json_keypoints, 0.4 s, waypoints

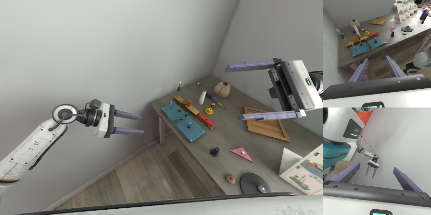R 357 -220 1165, 2 100 -7, 90 1 43, 128. L 420 81 925, 14 -80 -59, -98 -18 1, 67. Base. Camera 149 -5 1351, 66 -4 -75, -6 -100 0
{"right": {"points": [354.1, -339.2, 1173.4, 290.0, -220.1, 1133.4, 423.9, -218.9, 1196.5]}, "left": {"points": [403.1, 177.0, 995.2, 377.0, 73.6, 925.2, 462.5, 88.8, 924.7]}, "base": [0.0, 0.0, 0.000]}

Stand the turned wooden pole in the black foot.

{"right": {"points": [352.3, -339.3, 1173.8, 288.8, -220.0, 1133.7, 422.6, -219.3, 1197.0]}, "left": {"points": [402.0, 176.9, 995.8, 376.1, 73.4, 925.7, 461.6, 88.7, 925.3]}, "base": [-0.4, 0.1, -0.030]}
